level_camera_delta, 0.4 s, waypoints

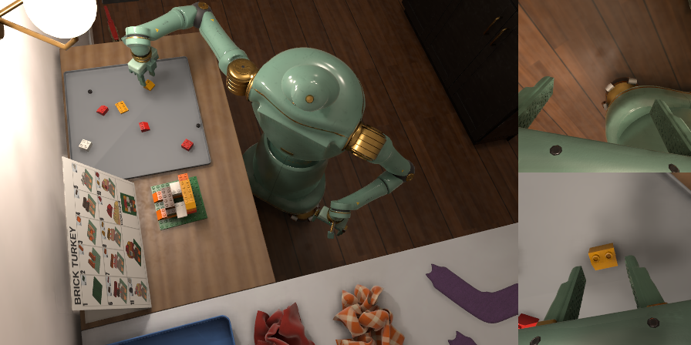R -287 1266 956, 0 100 0, 49 0 87, 46. L 462 1628 517, 0 100 -1, -87 0 50, 110. Base. Camera 2122, 10 90 42, 99 -11 0

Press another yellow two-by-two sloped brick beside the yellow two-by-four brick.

R500529499500500500500 L500500500 B500500500
